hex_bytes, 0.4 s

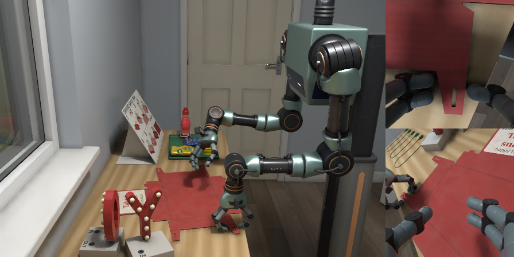R 39 609 1349, -25 60 -76, -75 38 55, 44, tips 0 -31 145, 12 30 146, -12 30 146. L 140 736 1096, 0 100 0, 98 0 19, 37, tips 0 28 129, 12 -26 130, -12 -26 130. Base. Camera 1485, 0 32 95, 100 -1 0

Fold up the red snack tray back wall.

800800800800800800A6E800800800800800800800800800800800800800800800CB78007C08098008637F680085C7F9800800800
